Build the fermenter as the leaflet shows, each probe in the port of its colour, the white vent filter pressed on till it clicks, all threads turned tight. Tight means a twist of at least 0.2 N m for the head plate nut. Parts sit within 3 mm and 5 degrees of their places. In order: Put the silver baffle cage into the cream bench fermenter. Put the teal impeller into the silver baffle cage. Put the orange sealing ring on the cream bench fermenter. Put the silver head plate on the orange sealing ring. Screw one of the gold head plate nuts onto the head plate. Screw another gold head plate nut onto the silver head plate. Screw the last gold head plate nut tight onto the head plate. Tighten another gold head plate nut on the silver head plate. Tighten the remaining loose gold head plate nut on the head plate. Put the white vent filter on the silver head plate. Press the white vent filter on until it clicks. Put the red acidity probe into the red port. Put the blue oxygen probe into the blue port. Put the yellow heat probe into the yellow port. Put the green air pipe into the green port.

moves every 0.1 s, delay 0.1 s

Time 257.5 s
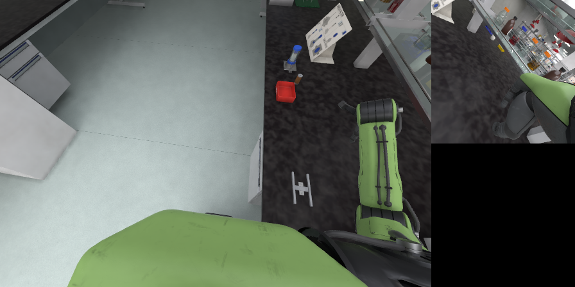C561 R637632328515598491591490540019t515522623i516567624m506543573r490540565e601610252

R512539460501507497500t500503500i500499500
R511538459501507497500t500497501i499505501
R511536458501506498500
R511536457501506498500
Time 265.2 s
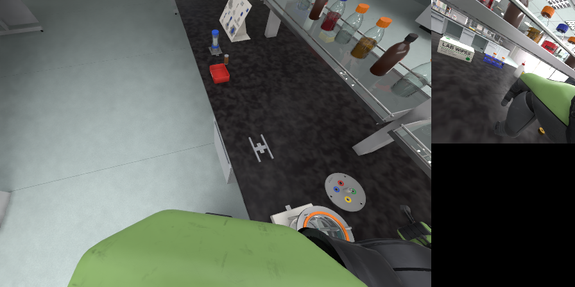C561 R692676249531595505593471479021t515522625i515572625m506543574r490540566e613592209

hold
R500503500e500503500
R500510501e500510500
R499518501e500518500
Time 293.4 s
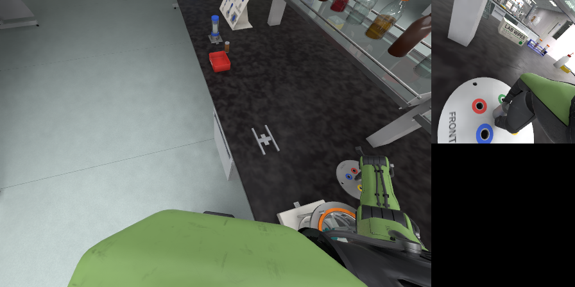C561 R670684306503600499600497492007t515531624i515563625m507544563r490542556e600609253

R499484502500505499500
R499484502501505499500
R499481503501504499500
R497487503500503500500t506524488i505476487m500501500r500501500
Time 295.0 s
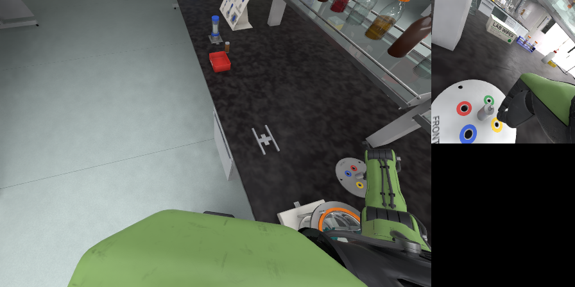C561 R671676303503600495598496481000t515540623i517555624m506543573r490540565e602608252

R500489490495505500500i498514501m500500501r500500501
R501486501499504500500
R503483514503503499500i499502500
R503482522506503499500
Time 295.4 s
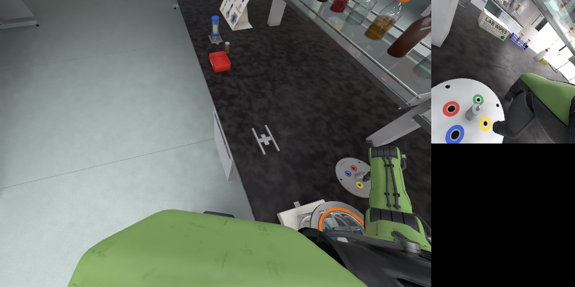C561 R671672300502599490597495475021t515522624i515572626m506543574r490540566e604607252

R502484523507502499500
R501487519506501499500
R501493511
hold
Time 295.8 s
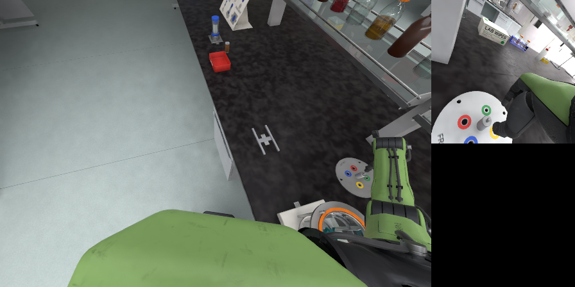C561 R672666309504600499596496472022t515521624i515573626m506543574r490540566e604605256

Rt500501500
hold
R499501500500500500500
R499505500500498500500
R500512500500495500500
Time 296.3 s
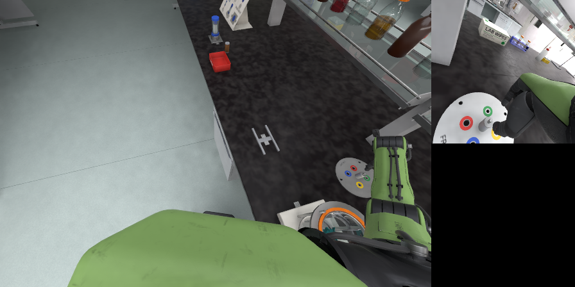C561 R672666309503600499596496472021t515522624i515573626m506543574r490540566e604605256

R500520499500492500500
R499525500500489500500
R499527500500488500500
R500525501500488500500
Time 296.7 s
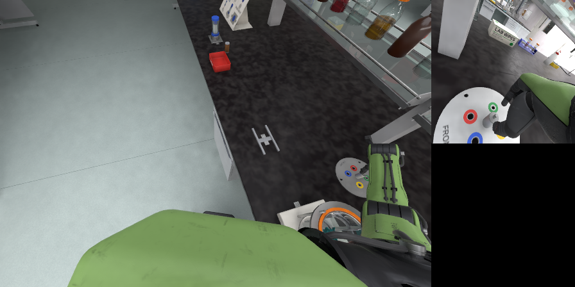C561 R672674309503600499599497485021t515522624i515573626m506543574r490540566e603606256

R500521500500489500500
R500518500500491500500
R500515500500492500500
R499512500501494500500
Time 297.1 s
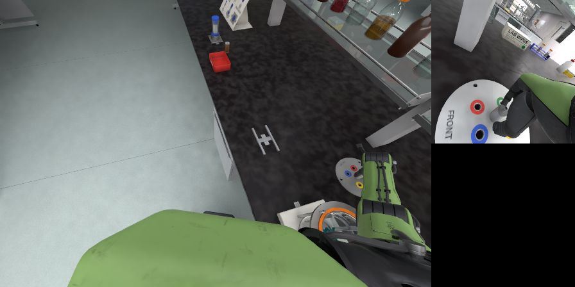C561 R672683309503600499600497499021t515522624i515573626m506543574r490540566e601608257

R499507500501496499500
hold
R500501499500500500500
hold
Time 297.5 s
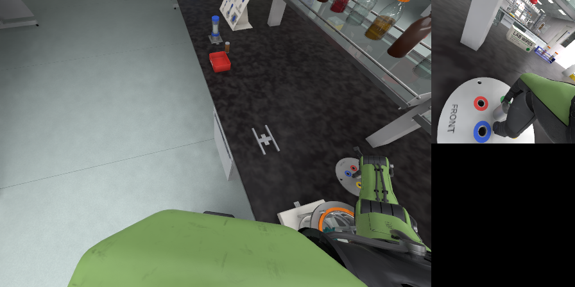C561 R672685310504600501600496504021t515522624i515573626m506543574r490540566e601608257

hold
Rt500503500i500496500
Rt500504500i500495500
Ri500495500
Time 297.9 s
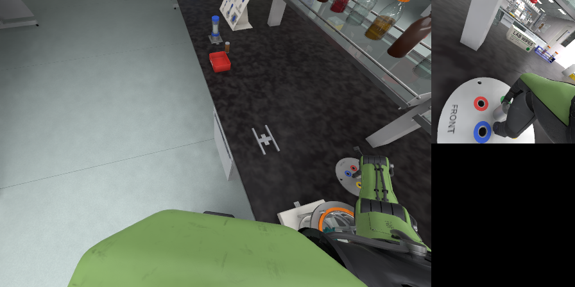C561 R672685310503600500600497504020t514522624i515571626m506543574r490540566e601608258

Rt501504500i500495500
Rt501504500i500495500
Rt501504500i500495500
Rt501505500i501495500
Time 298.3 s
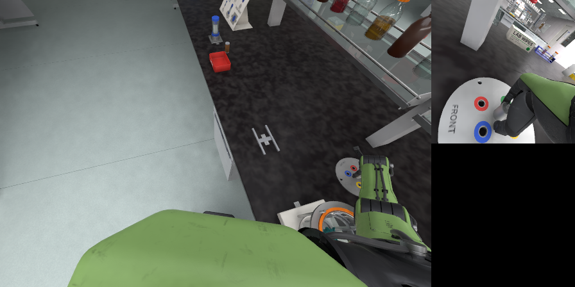C561 R672685310503600500600497504015t514524624i515565626m506543574r490540566e601608258

Rt501505500
Rt501505500i500499500
Rt501506500
Ri500499499
Rt500506500
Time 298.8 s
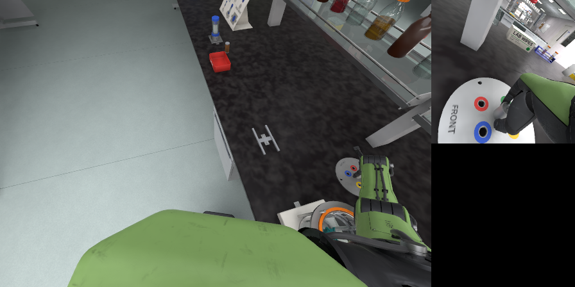C561 R673685310503600501600497504011t515527625i515564626m506544574r490540566e601608258

Rt501508498i501491498
Rt502522493i503477492m500500497r500501498
Rt504534485i506465484r500500497
Rt505538482i508462480m500500497
Rm500500497r500500497
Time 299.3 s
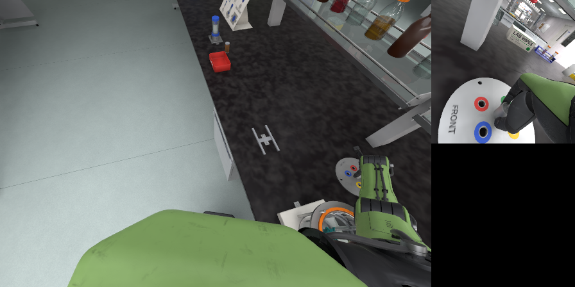C561 R672685310503600501600497504008t515530624i515562626m506544572r490540564e601608258

Rm500500497r500500497
Rm500500497
Rm500500497r500500497
hold
Rm500500497r500501497
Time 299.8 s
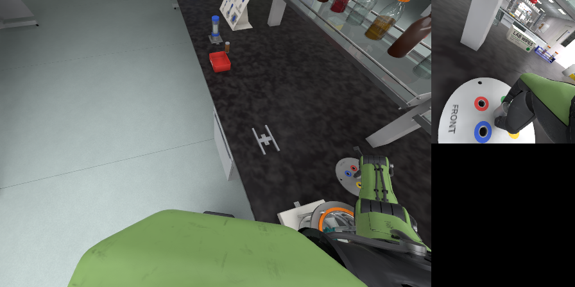C561 R672685310503600501600497504007t515531624i515562626m507544569r490540560e601608257

R501499498
R501498498499502500500m500500497r500501498
R502496499
R502493499500503500500m500500497r500501499
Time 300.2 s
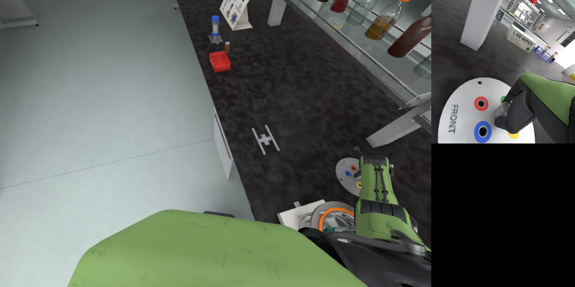C561 R672685309503600500600497503008t515530624i515562626m507544566r490541557e600608257

R502491499500503500500
R502489499500504500500
R501486501500504499500
R500484503501504499500
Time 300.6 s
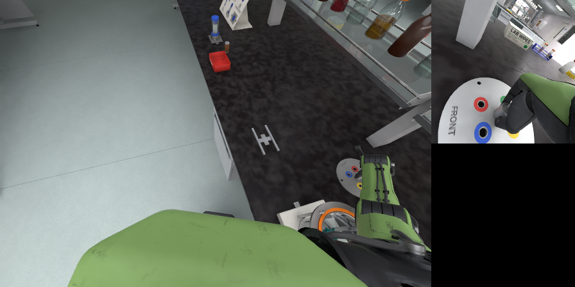C561 R672684308503600499600497499008t515530624i515562626m507544563r490542556e600608256

R499484503501504499500
R499485502500504499500
R499481502500504500500
R499482501500504500500
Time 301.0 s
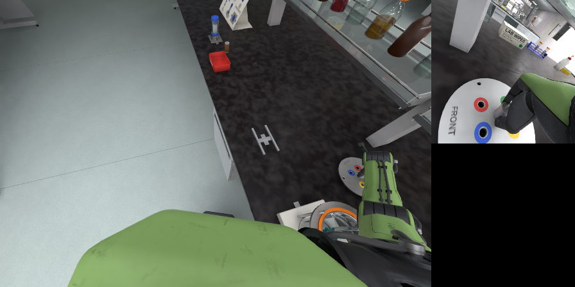C561 R672681309503600500600497493008t515530624i515562626m507544563r490542556e601608255

R498486501
R498491500500502500500
hold
R499493501
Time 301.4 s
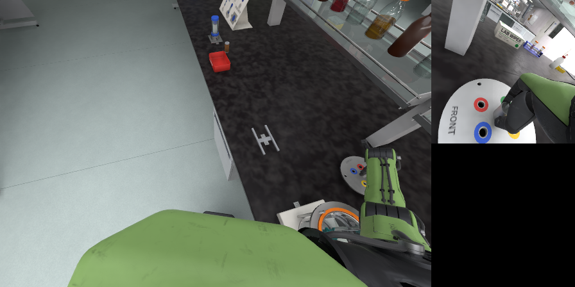C561 R672677309503600499599497489008t515530624i515562626m507544563r490542556e601607255

hold
hold
hold
hold
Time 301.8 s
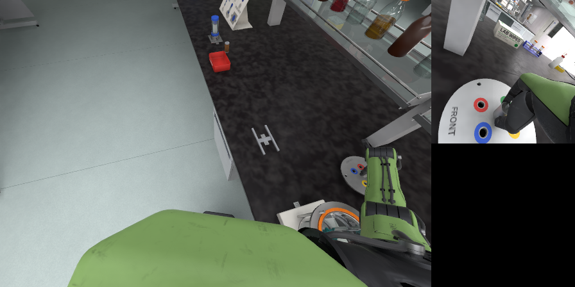C561 R672677309503600499599497489008t515530624i515562626m507544563r490542556e601607255

R498494502
R497494502
hold
hold
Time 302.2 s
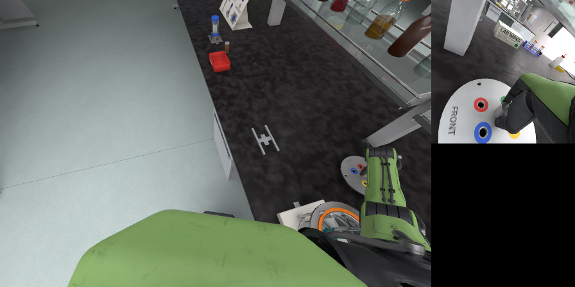C561 R672677309503600499599497489008t515530624i515562626m507544563r490542556e601607255

hold
R497492503501500500500
R495489505
R492485508502501500500
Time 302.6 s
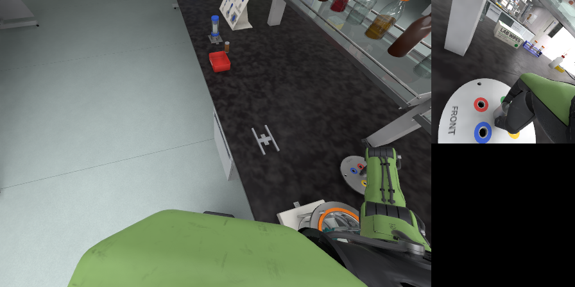C561 R672676309503600499599497488008t515530624i515562626m507544563r490542556e601607255

R489483509502502500500
R486480510502502500500
R483478510502501500500
R481476510501501500500
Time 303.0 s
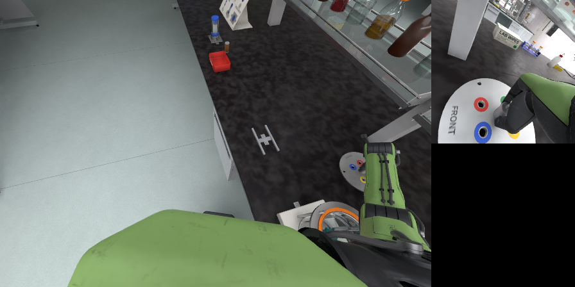C561 R668672312504600501599496486008t515530624i515562626m507544563r490542556e601608254

R478475509501501500500
R477476507501500500500
R476479505500499500500
R475482502500497500500
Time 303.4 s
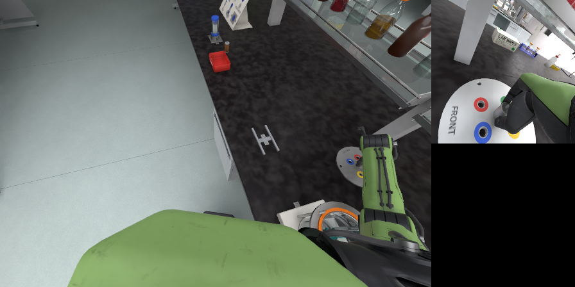C561 R661664315505600502599496485008t515530624i515562626m507544563r490542556e601609251

R474484500500496499500
R474487496500495499500
R474489495500494499500
R472491494500493499500
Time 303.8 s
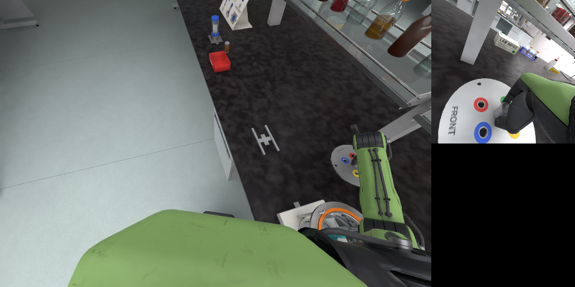C561 R651660315506600501599494490008t515530624i515562626m507544563r490542556e600611245

R472492493500492499500
R471494491501492499500
R471495489500491499500
R471496488500491500500
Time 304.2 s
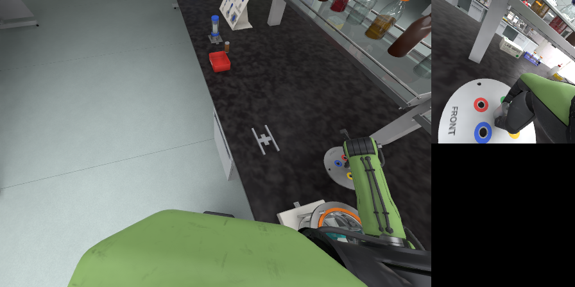C561 R642658311508600502600492500008t515530624i515562626m507544563r490542556e600613236

R472496489500490500500
R473497491500490500500
R474496492500490501500
R474496492501491501500
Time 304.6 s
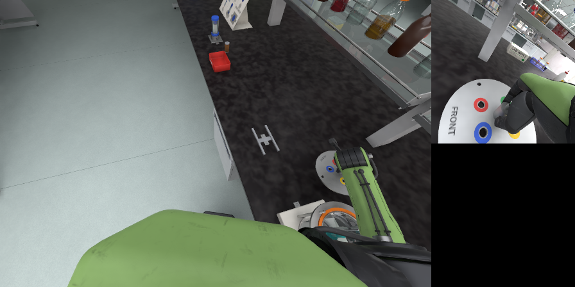C561 R631659307509600503599491514008t515530624i515562626m507544563r490542556e599613227

R474496492501491501500
R475497493500491502500
R476496495500490502500
R477495497500490501500e495502489
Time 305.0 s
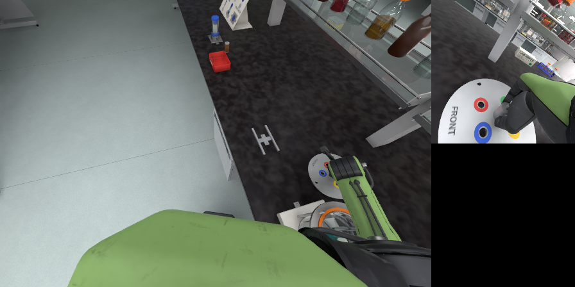C561 R623659303507600504596492526008t515530624i515562626m507544563r490542556e599612220

R478493498500490501500
R478495498500491501500
R481493500500492501500
R483494500500493501500
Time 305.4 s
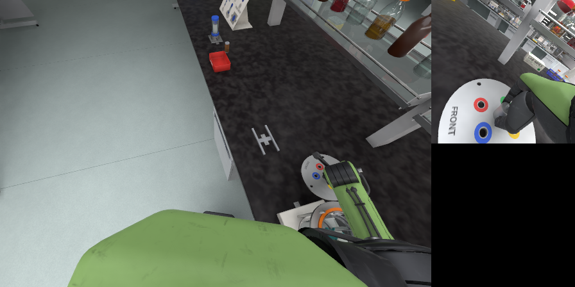C561 R615658302506600505592493539008t515530624i515562626m507544563r490542556e598612215

R485494500500494501500
R488495500500496501500
R491495499500497501500t506538482i508464481m500501500r500501499
hold
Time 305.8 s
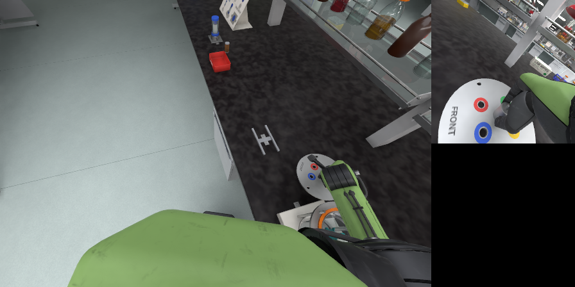C561 R610658302505600505588494546008t515530624i515562626m507544563r490542556e596613214

hold
R497496500
hold
R496496500
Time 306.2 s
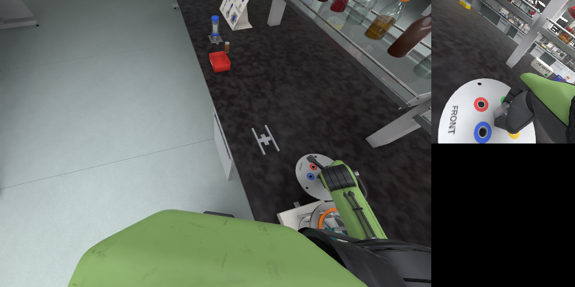C561 R609658302504600505588494548008t515530625i515562626m507545563r490543555e596613214

R495495500500499500500
R493494500500497500500
R490494500501496500500
R487494499501495501500
